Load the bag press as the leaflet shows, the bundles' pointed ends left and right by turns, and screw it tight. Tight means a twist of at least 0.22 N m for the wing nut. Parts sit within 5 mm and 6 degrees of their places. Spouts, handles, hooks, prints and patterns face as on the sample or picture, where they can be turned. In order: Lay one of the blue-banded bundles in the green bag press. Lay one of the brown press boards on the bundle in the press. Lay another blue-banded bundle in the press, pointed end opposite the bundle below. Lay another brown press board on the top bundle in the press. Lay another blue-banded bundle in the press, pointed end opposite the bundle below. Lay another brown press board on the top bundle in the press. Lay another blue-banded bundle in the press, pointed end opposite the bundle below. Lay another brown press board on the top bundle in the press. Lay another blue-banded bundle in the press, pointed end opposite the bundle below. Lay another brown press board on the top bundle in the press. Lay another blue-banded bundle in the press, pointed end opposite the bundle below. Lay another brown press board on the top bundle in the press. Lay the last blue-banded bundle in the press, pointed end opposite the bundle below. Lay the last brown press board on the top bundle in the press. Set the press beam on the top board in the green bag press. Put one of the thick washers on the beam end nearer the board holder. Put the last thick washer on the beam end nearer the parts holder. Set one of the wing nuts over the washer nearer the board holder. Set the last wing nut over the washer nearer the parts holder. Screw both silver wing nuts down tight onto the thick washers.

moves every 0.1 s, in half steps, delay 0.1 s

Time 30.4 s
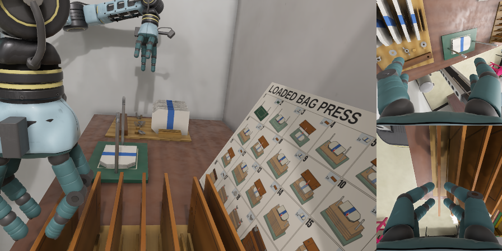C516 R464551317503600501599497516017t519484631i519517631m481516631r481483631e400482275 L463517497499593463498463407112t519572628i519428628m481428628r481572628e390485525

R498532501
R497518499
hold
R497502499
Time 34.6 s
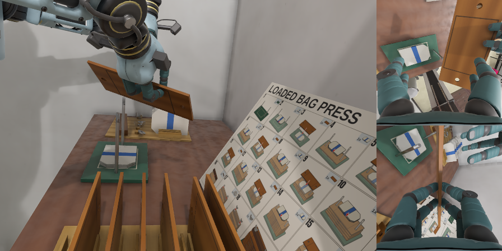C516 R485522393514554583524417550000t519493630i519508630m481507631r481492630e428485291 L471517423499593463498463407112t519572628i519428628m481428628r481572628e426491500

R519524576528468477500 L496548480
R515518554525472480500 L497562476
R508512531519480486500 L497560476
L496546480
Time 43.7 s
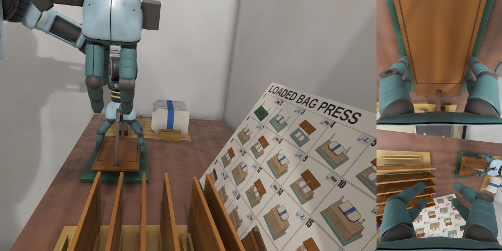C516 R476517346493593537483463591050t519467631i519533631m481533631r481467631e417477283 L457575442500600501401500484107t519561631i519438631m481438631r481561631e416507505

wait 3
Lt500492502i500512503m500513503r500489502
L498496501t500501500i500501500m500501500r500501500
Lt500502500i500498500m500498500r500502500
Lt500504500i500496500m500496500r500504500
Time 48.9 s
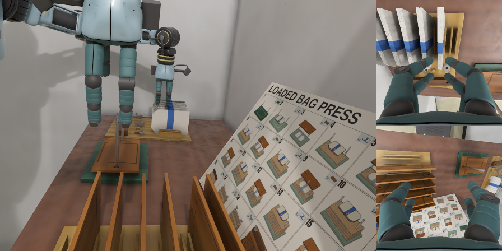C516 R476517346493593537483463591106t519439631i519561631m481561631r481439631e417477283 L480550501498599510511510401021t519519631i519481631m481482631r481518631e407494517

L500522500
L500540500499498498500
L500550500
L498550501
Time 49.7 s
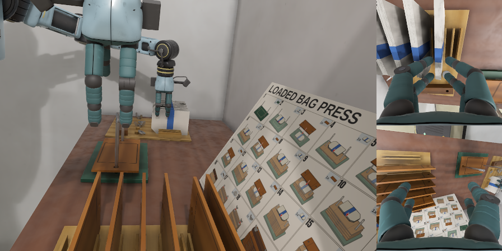C516 R476517346493593537483463591106t519439631i519561631m481561631r481439631e417477283 L481560501499600510512510401021t519519631i519481631m481482631r481518631e407497516

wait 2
L499498503t500495500i500505500m500505500r500495500
L497498505
Lt500495500i500505500m500505500r500495500
Lt500495500i500505500m500505500r500495500
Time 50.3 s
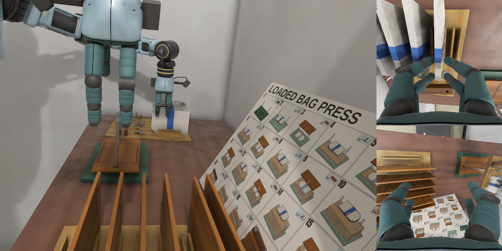C516 R476517346493593537483463591106t519439631i519561631m481561631r481439631e417477283 L481560501499600510512510401014t519515631i519485631m481485631r481515631e407497516

Lt500495500i500505500m500505500r500495500
Lt500495500i500505500m500505500r500495500
R497498505 Lt500494497i500510496m500510496r500491496
R498498515 L497498499t500483490i500527484m500527484r500473484
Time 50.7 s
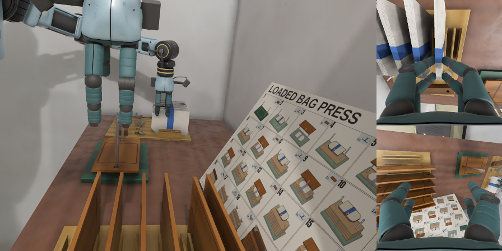C516 R476517346493593537483463591106t519439631i519561631m481561631r481439631e417477283 L480560502499600510512510401008t519511632i519487632m481488632r481512632e407497516

R503498543 L497488499t500473482i500541469m500540469r500460469
R507498571 L497470499t500471480i500542465m500542465r500458465e503482503
R513498596 L498436501t500472481e502472506
R516496610 L498404501497500499500r500459466
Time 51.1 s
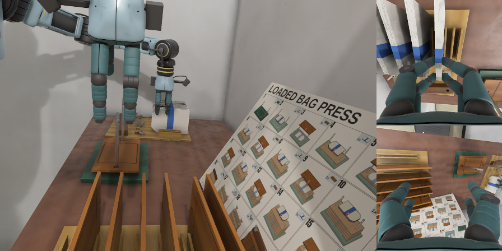C516 R477517354493593536483463591106t519439631i519561631m481561631r481439631e422476287 L480558501499600510512510401004t519509630i519489631m481490631r481510631e407495516

R516496619e568482565 L498378492485500498500t500473482
R515496621502500499500 L494366481472498496500
R515496623 L490372461460498494500
R515498621 L485386440453498491500
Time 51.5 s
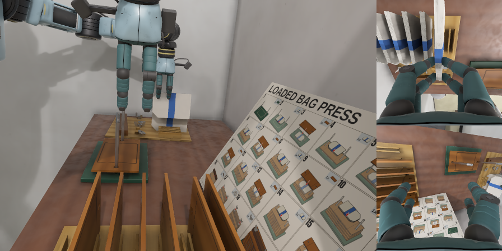C516 R480517372493593536483463591106t519439631i519561631m481561631r481439631e433474298 L480539500500600501513501401004t519509629i519489631m481490631r481510631e405489518

R515498621 L481418420450500493500
R515498621e555490596 L478452404448500493500
R515496623e548488600 L478480396446498494500
R515496623e544490608 L477494392445498492500
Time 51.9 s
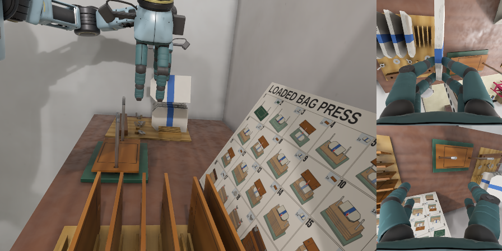C516 R483517392492593536483463591106t519439631i519561631m481561631r481439631e443472313 L478527487505597475512474404004t519509629i519489631m481490631r481510631e402488520

R517498621e536494610 L477500392445498492500
R516498619e528494611 L476500390445498492500
R515498615 L478502389445498492500
R514496605 L478502388445498492500
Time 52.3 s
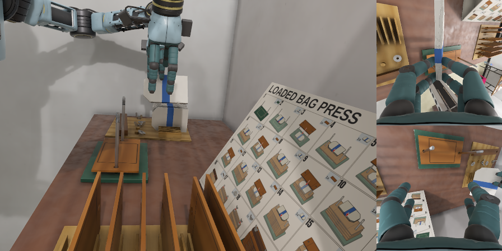C516 R486516412492593536483463591106t519439631i519561631m481561631r481439631e448471330 L475526469509585448511447416004t519509629i519489631m481490631r481510631e397491522

R510498579 L478502388445498492500
R505500551 L478502389445498492500
R501512529 L477500394445498492500
R497526518 L480502402445496492500
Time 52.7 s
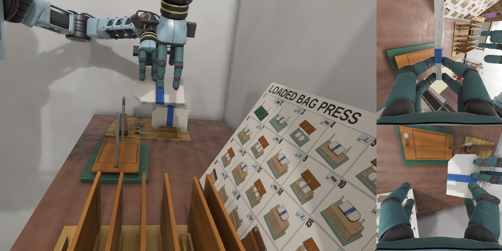C516 R488516425493593536483463591106t519439631i519561631m481561631r481439631e449471341 L472526451513566426509425435004t519509629i519489631m481490631r481510631e394495523

R495546518 L483502419450498493500t500473483i500542465m500541465
R494560523 L488502443456498493500
R494560523 L492502467469498495500
R493548519 L495502483482498497500
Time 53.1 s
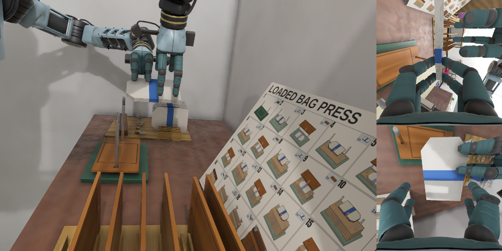C516 R487524429493593537483463591106t519439631i519561631m481561631r481439631e449476345 L470526438516543411506410457004t519509630i519489631m481490631r481510631e392500522

R495528510 L496500493491498499500
hold
hold
R497500497
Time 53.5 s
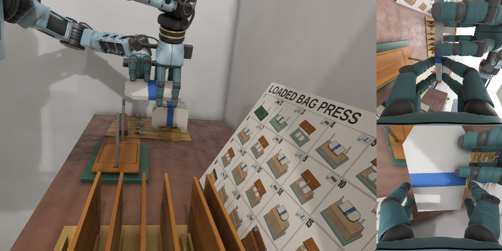C516 R487529431493593537483463591106t519439631i519561631m481561631r481439631e449477346 L469526437517538409506407463004t519509630i519489631m481490631r481510631e391501522

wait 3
L499498496
R498498494 L498498494
Lt500474484i500542464
hold
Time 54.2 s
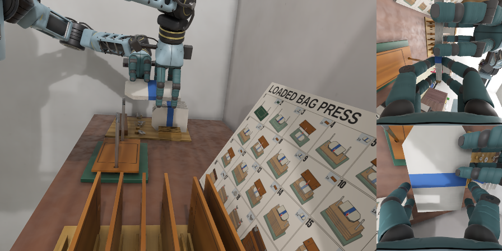C516 R487529431493593537483463591106t519439631i519561631m481561631r481439631e449477345 L469526437517538409506407463004t519509630i519489631m481490631r481510631e392501522

hold
hold
R497498497497500499500
R497496497493498498500
R497494497491498497500
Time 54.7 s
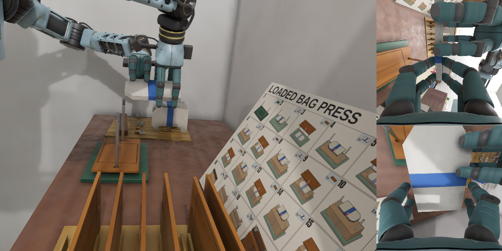C516 R487529430493593536483464592106t519439631i519561631m481561631r481439631e449477346 L469526437517538409506407463004t519509630i519489631m481490631r481510631e392501522

R497494499491498497500e496482520
R497494499 Le504498499
hold
hold
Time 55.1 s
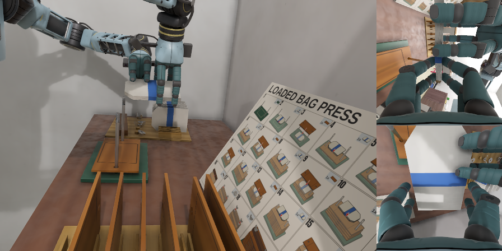C516 R487528430494595532481468593106t519439631i519561631m481561631r481439631e449474348 L469526437517538409506407463004t519509630i519489631m481490631r481510631e392501522

hold
hold
Rt500506500i500494500m500495500r500506500
Rt500512500i500487500m500489500r500512500
Rt500512500m500489500r500512500
